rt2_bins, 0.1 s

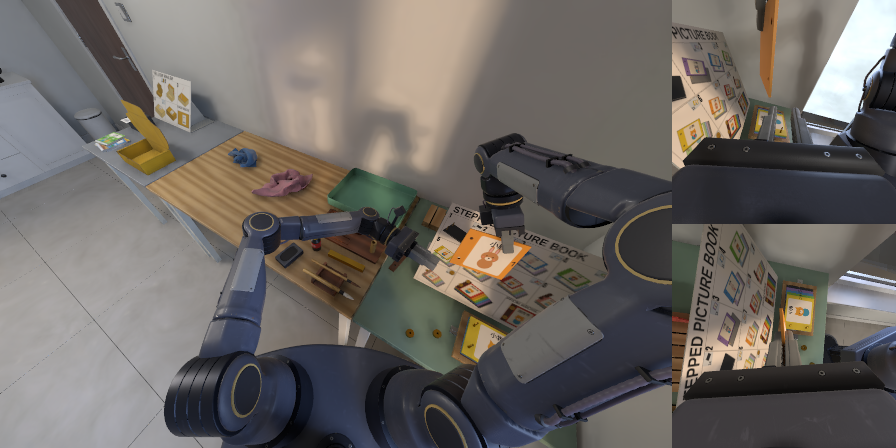R 374 -375 1081, -33 -41 -85, -93 31 21, 3. L 382 -238 978, -59 -81 -4, -78 56 26, 20. Base. Head 4 50. Camera 50 4 1518, 64 5 -77, 7 -100 0

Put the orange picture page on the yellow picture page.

0 115 133 114 127 131 113 255 128 128 128 128 128 128 209 128 128 128 128 128
